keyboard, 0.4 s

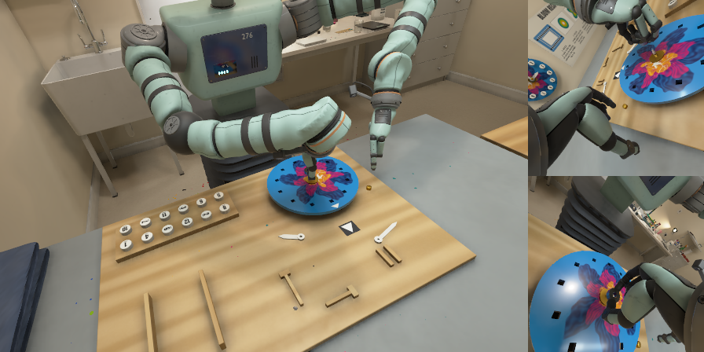R 65 407 511, 0 100 0, 4 0 100, 9, tips 14 24 90, 15 53 92, 5 38 53. L 225 411 561, 0 100 0, 28 0 96, 48, tips 13 2 103, 12 -80 105, 5 -37 62. Base. Camera 480, -7 62 78, 99 10 0

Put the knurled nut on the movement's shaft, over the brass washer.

R> d7 f5 w13 q6 x9 L> x1
